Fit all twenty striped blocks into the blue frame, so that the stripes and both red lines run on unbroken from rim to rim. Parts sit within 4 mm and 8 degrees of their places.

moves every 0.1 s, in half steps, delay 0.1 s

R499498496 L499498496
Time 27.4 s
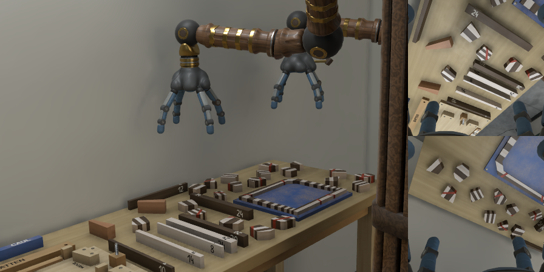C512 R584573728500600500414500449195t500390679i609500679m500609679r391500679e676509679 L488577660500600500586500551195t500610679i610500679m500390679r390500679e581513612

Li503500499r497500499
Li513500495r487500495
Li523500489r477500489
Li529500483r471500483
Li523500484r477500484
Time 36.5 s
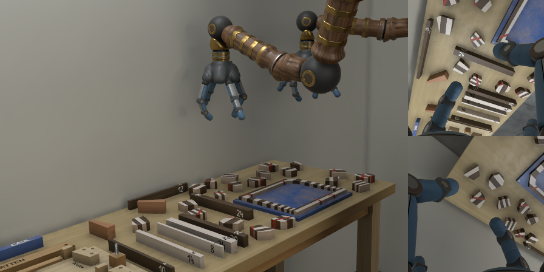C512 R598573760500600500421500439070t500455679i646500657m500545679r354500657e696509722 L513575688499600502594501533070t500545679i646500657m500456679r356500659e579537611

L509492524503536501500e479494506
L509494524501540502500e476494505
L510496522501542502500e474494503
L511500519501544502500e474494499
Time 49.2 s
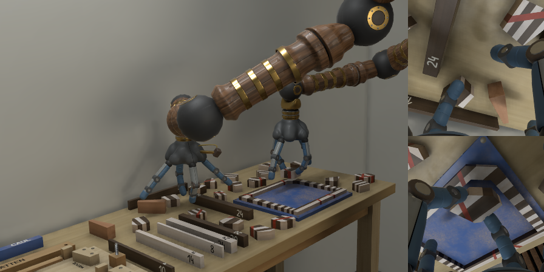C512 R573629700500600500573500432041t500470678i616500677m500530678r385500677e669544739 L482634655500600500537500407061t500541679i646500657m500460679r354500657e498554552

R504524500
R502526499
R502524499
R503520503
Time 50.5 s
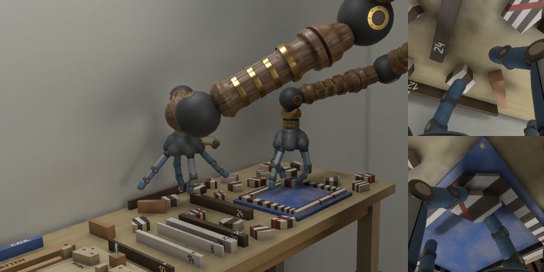C512 R573637701500600500573500432041t500471678i616500677m500531678r385500677e669547737 L478625660496600505538506408054t500537678i641500662m500464678r356500659e496550554

L453524545517496517500t500499500i505500495m500502500r497500498
L474538527t500495499i503500497m500507498r499500499
L492536507506500504500t500506503i510500491m500490504
L502522499r495500496
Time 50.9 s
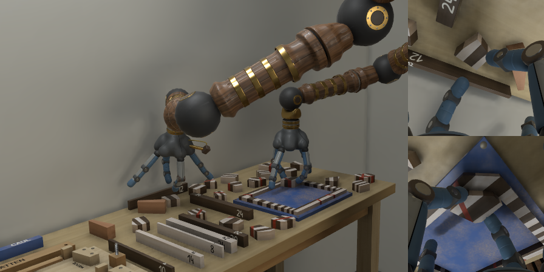C512 R573637701500600500573500432041t500471678i616500677m500531678r385500677e669547737 L469630669487598514539518410041t500532677i638500664m500471676r358500662e497554556

hold
Li505500496
Li504500496r498500498
Li502500498
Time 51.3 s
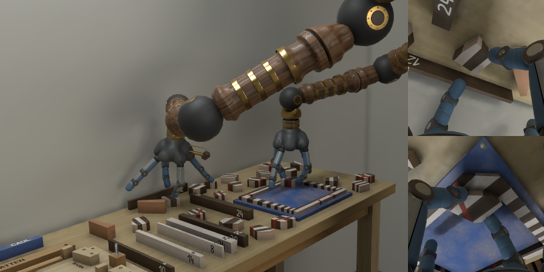C512 R573637701500600500573500432041t500471678i616500677m500531678r385500677e669547737 L469632669486598515539519410053t500536679i644500659m500464678r355500658e498555555

hold
Rt500507497m500490496 L503512501t500495500m500504500
Rt500501500m500499500 L500538504
Rt500499500m500501500 L497540503t500495500m500504500
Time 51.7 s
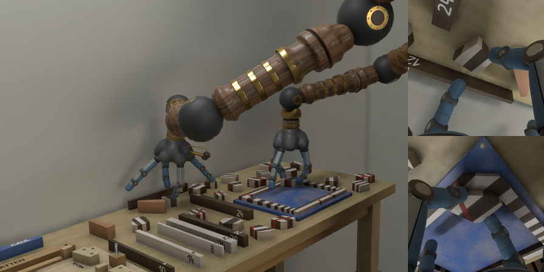C512 R573637701500600500573500432041t500470678i616500677m500531679r385500677e669547737 L469635669486598515539519410050t500534679i647500657m500465679r354500657e499556556

Rt500498500m500501500 L500518500t500495500m500504500
Rt500498499m500501499 L503500497t500495500m500504500
Rt500497499i502500499m500502499r498500499 Lt500495500m500504500
R504496499t500492500i514500493m500507499r486500493 Lt500498499i499500501m500503499
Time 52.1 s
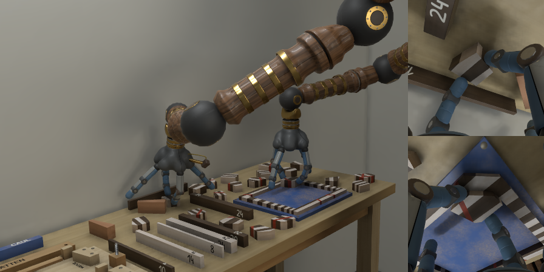C512 R573637701500600500573500432046t500468678i616500677m500534679r385500677e669547737 L468639669486598515539519410040t500528679i646500657m500469679r354500657e499558556

R504494500i517500491m500507500r478500488 L502498499t500495497i495500504m500508496r504500504
R503484501i517500490m500505501 Lt500494496i493500506m500509495r507500506
R502466499i516500489r486500491 Lt500492496i492500506m500511495r507500506
R503450514502502499500i514500490r489500492 L504496499t500492497i492500506m500512495r507500505
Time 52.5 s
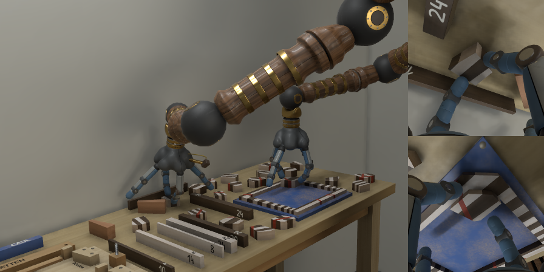C512 R573635701499600500573501432059t500461678i631500669m500540678r367500667e670547738 L468639669486598515539520410038t500527678i643500660m500470678r357500660e499558556

R505440543502506499500i510500492r491500493 L504492499t500492497i492500506m500514495r507500505
R509448576500510500500 L504472500t500491496i492500505m499516493r508500506e490484508
R512470607498516501500i502500498 L507440502t500491496i492500505m499517492r508500505e482468504
R513486621498522501500i504500496r499500499 L533426507498508501500t500490496i492500505m499518491r508500505
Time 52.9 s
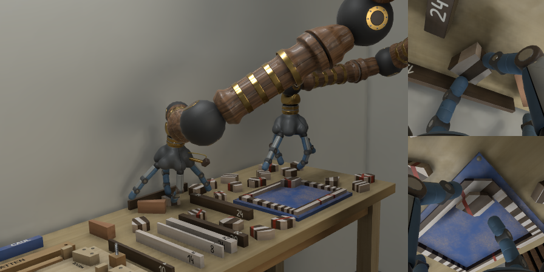C512 R574624711500600501570501429060t500461679i643500660m500540679r355500659e673540741 L468637669486598515539519410037t500526678i633500667m501470679r366500667e499556556

R512492626500524500500 L576438517498518501500t500490495i493500504m499520490r506500504
R511492622500524500500e514484508 L609460524500528500500t500489495i493500504m499521490r508500504
R511492615502522499500i503500497e507482508 L622482525499534498500t500488494i492500504m499522489r507500504e498500518
R511492598502516499500e501488504 L624496524499540498500e499502526
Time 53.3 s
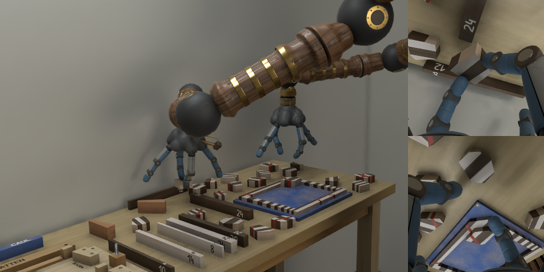C512 R576622741500600500555500416060t500461679i643500661m500540679r354500658e680536744 L486624673488598517524519405036t500525678i623500673m501470679r376500673e496552557

R508496574503510501500e499492503 L627500526499544498500i494500503r506500503e499504532
R506496545i503500497 L627498526499546498500e499502539
R504496518 L626498524499548498500e500500545
L625500526500548500500e500500551
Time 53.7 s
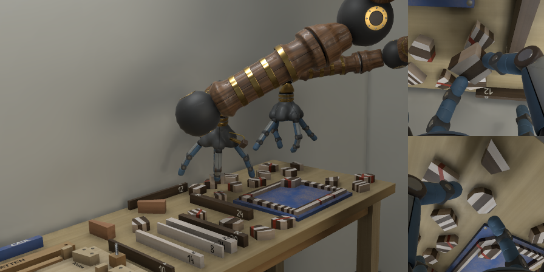C512 R577621755500600500549500413060t500460679i641500662m500540679r354500658e680534744 L513623679495598519491519402036t500525678i617500676m501470679r382500676e496552564

R501500497500500500500i503500497 L625500526500548500500i499500501m498523488r502500501e501500559
L624498524499548498500e503498565
Ri503500497 L624498524499548498500e507498570
Ri506500495 L625498526501546497500e511500577
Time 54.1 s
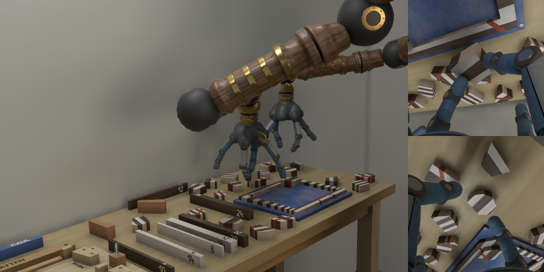C512 R577621755500600500549500413060t500460679i640500663m500540679r354500658e680535744 L538624684501598520460518410036t500525678i616500677m500470679r384500677e496552574

L625498526501542497500e518502583
Ri508500493 L622500525499536498500e525506585
Ri503500497 L617502523500530500500e529508585
L596506518502524499500
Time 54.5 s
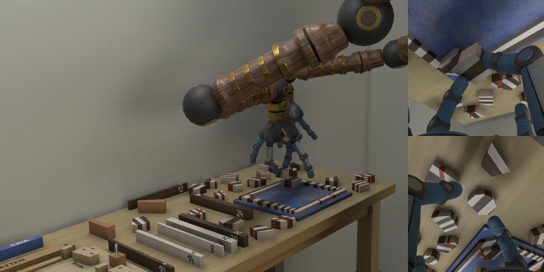C512 R577621755500600500549500413060t500460679i646500658m500540679r354500658e680534744 L569624691508598518432518429036t500525678i616500677m500470679r384500677e502552597

L566514512501514497500
L536516506499506498500
hold
L501500497502500499500
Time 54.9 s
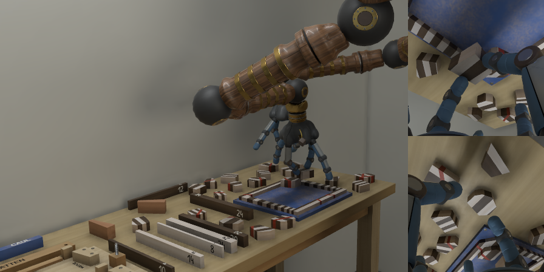C512 R577621755500600500549500413060t500460679i646500658m500540679r354500658e680534744 L582627693510598516425518436036t500525678i616500677m500470679r384500677e506555604

Lt500489495m498523487
hold
L499498498
hold
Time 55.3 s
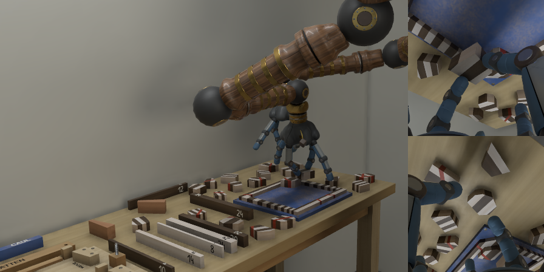C512 R577621755500600500549500413060t500460679i646500658m500540679r354500658e680535744 L581627693510598517425519436036t500526678i616500677m500470679r384500677e505555603

L499498496
hold
hold
hold
L498504494502502495500
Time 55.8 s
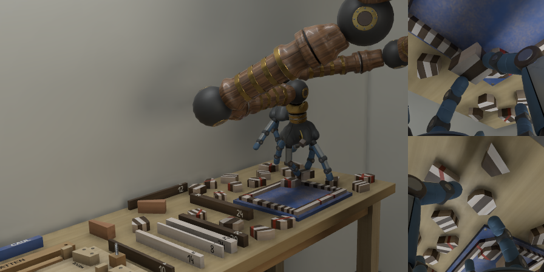C512 R577621755500600500549500413060t500460679i646500658m500540679r354500658e680535744 L581627693510598517425519436036t500526678i616500677m500470679r384500677e505555603

L495510493505504492500
L495518493
L499524496
L501526497
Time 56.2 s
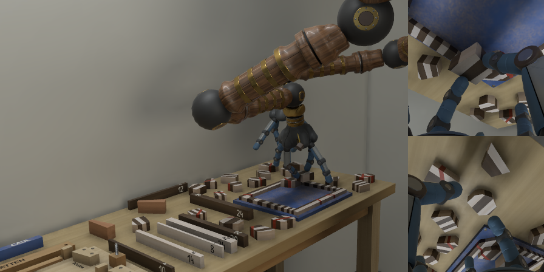C512 R577621755500600500549500413060t500460679i646500658m500540679r354500658e680535744 L580629692514597519425523438036t500526678i616500677m500470679r384500677e505557598

L502526499
L501518502
L501510504
hold
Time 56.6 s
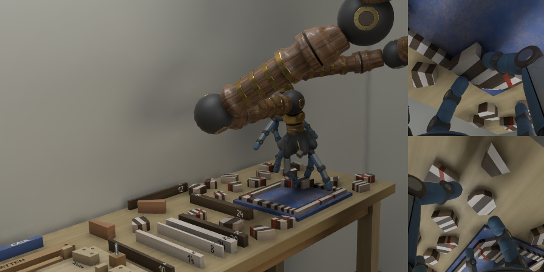C512 R577621755500600500549500413060t500460679i646500658m500540679r354500658e680535744 L581635693514597519425523438036t500526678i616500677m500470679r384500677e506559598

hold
hold
R501498497500502500500 Lt500495497m499512494
L499500498500502500500t500499500m500501500
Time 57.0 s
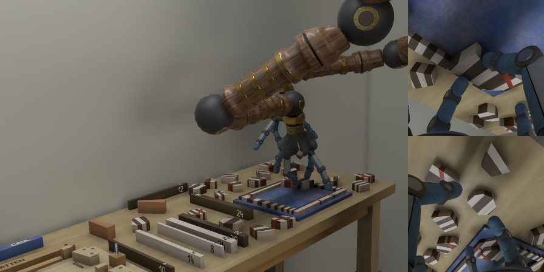C512 R577621755500600500549500413060t500460679i646500658m500540679r354500658e680535744 L581635693514597519425523438036t500526678i616500677m500470679r384500677e506560598

Lt500501500m500499500
L501498497500500500500t500502500m500498500
Lt500502500m500497500
L501496497t500505500i504500498m500496500r496500498
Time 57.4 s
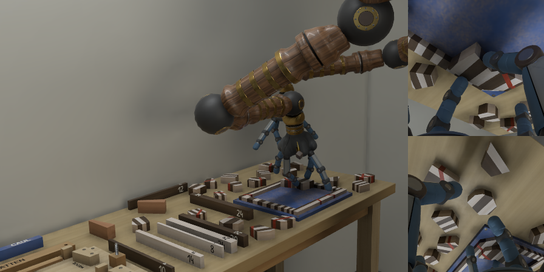C512 R577621755500600500549500413060t500460679i646500658m500540679r354500658e680535744 L581636693514597519425523438039t500527679i616500677m500469679r384500677e506560598

L499494498t500508500i516500491m500494500r483500491
L500490500i523500486m500497500r481500489
L502476499t500505500i522500486r482500489
L500460494i515500489r486500490e488480502
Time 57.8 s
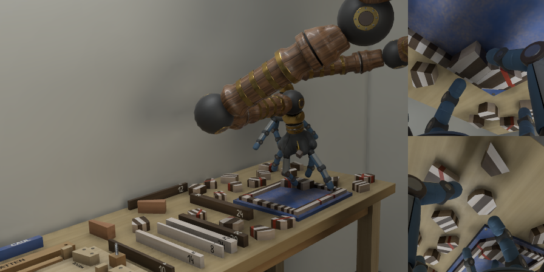C512 R577621755500600500549500413060t500460679i646500658m500540679r354500658e680535744 L581634693514597519425523438052t500535679i633500668m500464679r369500669e506559598

L488450468500498500500i508500493r488500491e478476480
R496498495 L479452437500496500500i504500496r492500493e471480449
R475498473 L470470409500492500500i505500496e470488417
R451498448 L462488392498490501500i505500496r497500497
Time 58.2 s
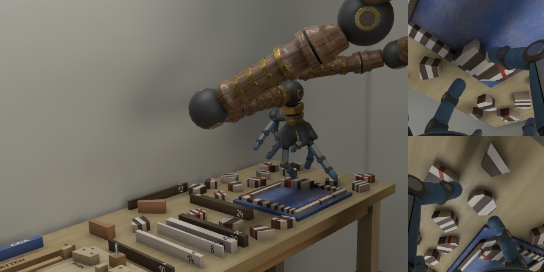C512 R576621755500600500548500413060t500460679i646500658m500540679r354500658e678535744 L577624684514597520426523437053t500537679i641500662m500464679r357500660e500554587

R428502426502498499500 L460498385498490501500i505500496r496500496
R418504415 L459502383498488501500
R414504410500500500500e405506473 L461502384496488501500
R414502410e405502469 L462500386496488501500r495500496
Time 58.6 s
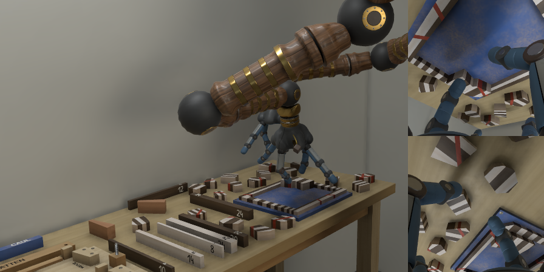C512 R560622738500600500549500413060t500460679i646500658m500540679r354500658e661537740 L568624659511597521432523430053t500537679i645500658m500464679r357500661e496552559

R415502414e406502464 L462500386497486503500
R417502413e406506458 L461500384497486503500
R417502413e405504452 L462500386496488501500r499500499
R417506413e408504447 L463502388496490501500
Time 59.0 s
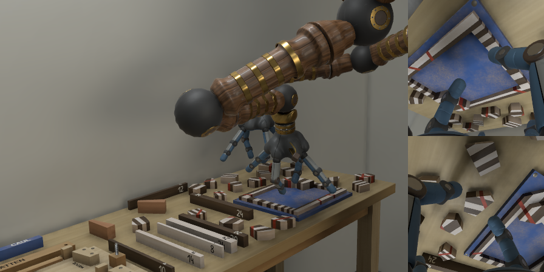C512 R540623719501600500549500413060t500460679i646500658m500540679r354500658e640537731 L559623634507597521439521424053t500537679i646500658m500464679r353500657e499544528

R423518420e415510442 L466512395496492501500r501500501
R436534432e427516442 L470524409496492501500
R463544463 L484536444
R490546489 L497542480
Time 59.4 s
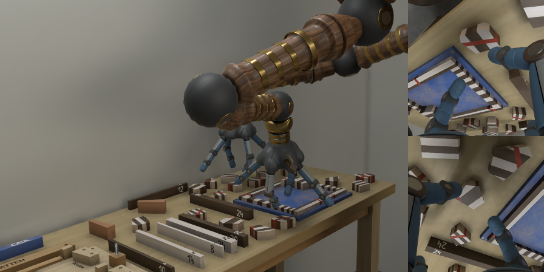C512 R525627704501600500549500413060t500460679i646500658m500540679r354500658e626539721 L552626614506598520444520420053t500537679i646500658m500464679r354500657e505536508

R503530503 L502526499
L503508501
L504500499500500500500
hold
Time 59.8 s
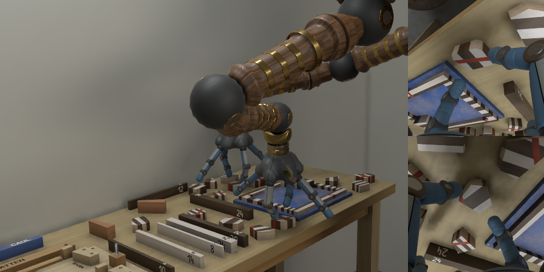C512 R523634703500600500549500413060t500460679i646500658m500540679r354500658e625542718 L551633612506598519444519419053t500537679i646500658m500464679r354500658e507538506

hold
hold
L503498503
hold
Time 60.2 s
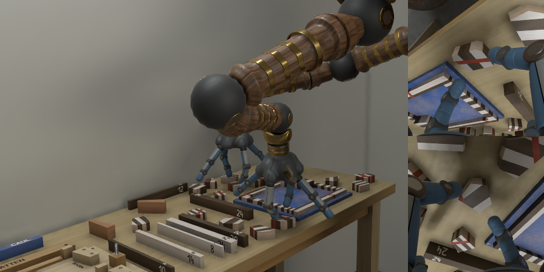C512 R523634702500600500549500413060t500460679i646500658m500540679r354500658e625542718 L551633611506598520444519419053t500537679i646500658m500464679r354500658e508537505

hold
hold
R506520498t500502501m500497500
R505542496t500504501m500494500
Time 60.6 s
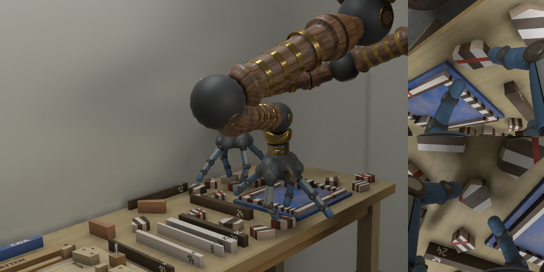C512 R523634703500600500549500413060t500461679i646500658m500540679r354500658e625543718 L551633612506598519444519419053t500537679i646500658m500464679r354500658e507538506

R503532497t500505500
Rt500506500m500494500
Rt500506500m500494500
Rt500505500m500494500
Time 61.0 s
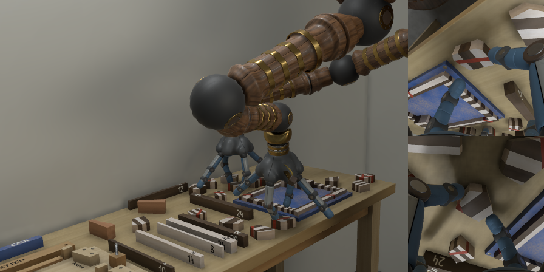C512 R524640702500600500549500413048t500467679i646500658m500534679r354500658e625545717 L551633612506598519444519419053t500537679i646500658m500464679r354500658e507538506

R504498499t500501500m500497500
Rt500506497i498500502m500492496r502500501
Rt500511494i492500506m500484492r506500505
R503492501t500516492m500479489r508500506
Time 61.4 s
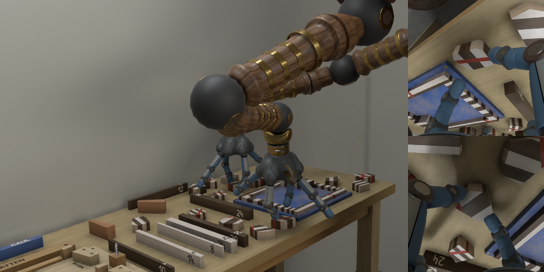C512 R524640702500600500549500413043t500469679i644500660m500531679r357500660e625545717 L551633612506598519444519419053t500537679i646500658m500464679r354500658e507538506

R504462500i492500506r508500506
R509432497500506500500i492500506m500479490r508500506
R523430494500534500500i492500505r508500505
R540446492500566500500i492500505r508500505
